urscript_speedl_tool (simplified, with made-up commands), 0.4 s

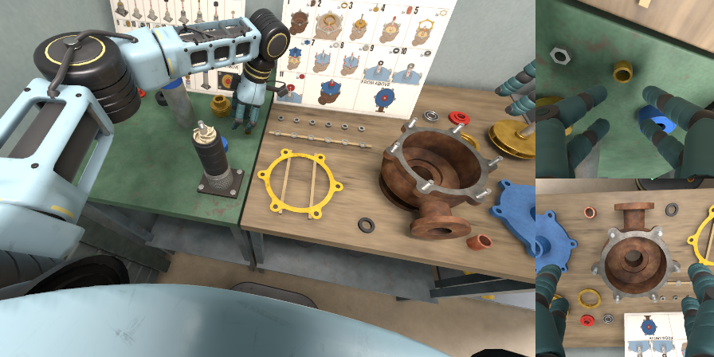R 365 169 210, 0 100 0, -98 0 21, 112, tips 19 -66 131, 19 66 131, -19 66 131, -19 -66 131. L -74 417 448, -34 94 -5, 14 0 -99, 31, tips 18 24 131, 19 -24 131, -19 -23 131, -19 23 131. Base. Camera 1289, 0 85 53, 100 0 0

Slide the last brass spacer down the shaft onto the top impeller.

right: speedl(in_tool([0.000, 0.000, 0.000, 0.00, 0.00, 0.00]), a=5)
right: rq_move(0)
right: set_thumb([0.000, 0.000, 0.000])
right: set_index([0.000, 0.000, 0.000])
right: set_middle([0.000, 0.000, 0.000])
right: set_ring([0.000, 0.000, 0.000])
left: speedl(in_tool([0.020, -0.003, 0.053, 0.00, 0.00, 0.00]), a=5)
left: rq_move(184)
left: set_thumb([0.000, 0.000, 0.000])
left: set_index([0.000, 0.000, 0.000])
left: set_middle([0.000, 0.000, 0.000])
left: set_ring([0.000, 0.000, 0.000])
set_base([0.000, 0.000, 0.000])
